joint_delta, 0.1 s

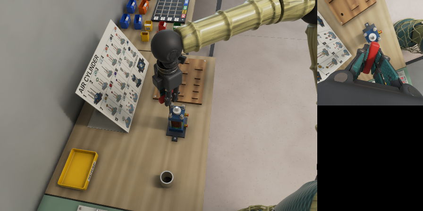R joints 143 37 59 102 -50 -88 -12, 660 -145 249, 0 0 -100, -90 43 0, 16. Torso joints 453. Base. Camera 403 275 921, 33 -46 -83, -86 -51 -7

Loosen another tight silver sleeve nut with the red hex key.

R461517552500477470247484 B500500500
